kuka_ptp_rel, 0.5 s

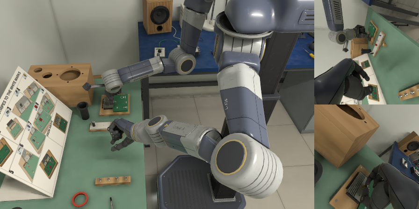R joints -35 20 15 65 -41 -93 103, 465 -155 28, 1 1 -100, 16 -99 -1, 1, tips 18 34 106, 19 56 108, 7 45 63, -10 43 56, -22 42 51. L joints 76 76 -138 114 -27 -16 32, 417 195 151, 67 13 -73, -18 98 1, 4, tips 15 -33 125, 16 -60 125, 6 -44 74, -10 -40 66, -21 -39 59. Torso joints 709. Base. Camera 309 741 855, -5 -72 -69, -100 6 1

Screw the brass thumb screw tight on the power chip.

R: PTP_REL {A1 3.64, A2 14.15, A3 8.12, A4 -18.77, A5 1.16, A6 -10.25, A7 28.63}
R: GRIP(0.0)
L: PTP_REL {A1 0.22, A2 -0.02, A3 -0.10, A4 0.21, A5 -0.14, A6 -0.08, A7 -0.08}
L: GRIP(4.3)
